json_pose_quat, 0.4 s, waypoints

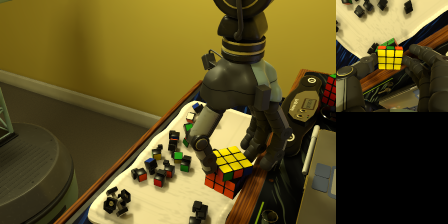R 970 -99 123, 4 -3 -100, 64 76 0, 53, tips 0 -44 177, 30 46 178, 0 32 180, -30 46 178. Camera 1084 -537 487, -40 74 -53, 88 48 0
{"arm": {"position": [0.970, -0.099, 0.123], "rotation": [0.022, 0.343, 0.939, -0.008], "gripper": 0.053, "thumb": [0.000, -0.044, 0.177], "index": [0.030, 0.046, 0.178], "middle": [0.000, 0.032, 0.180], "ring": [-0.030, 0.046, 0.178]}}

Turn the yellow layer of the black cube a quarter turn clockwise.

{"arm": {"position": [0.971, -0.099, 0.124], "rotation": [0.021, 0.403, 0.915, -0.009], "gripper": 0.037, "thumb": [0.000, -0.033, 0.175], "index": [0.030, 0.047, 0.178], "middle": [0.000, 0.024, 0.178], "ring": [-0.030, 0.047, 0.178]}}
